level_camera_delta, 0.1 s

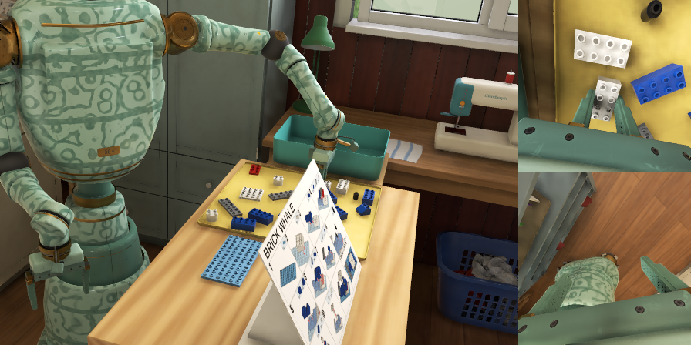R -413 866 1076, 0 100 0, -84 0 -55, 110. L 244 756 1555, 0 100 0, -34 0 -94, 30. Base. Camera 1579, 3 43 90, 100 -7 0

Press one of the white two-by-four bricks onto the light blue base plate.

R500500500 L499485499500500500470
